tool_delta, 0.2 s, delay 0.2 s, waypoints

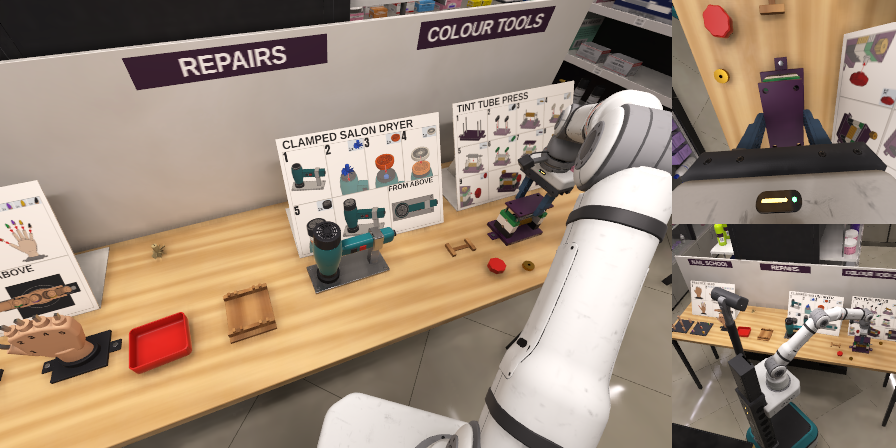R 498 565 591, 0 100 0, -34 0 94, 53. Base. Camera 669, 0 74 68, 100 0 0

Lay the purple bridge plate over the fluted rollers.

R500500506500500500489 B500500500
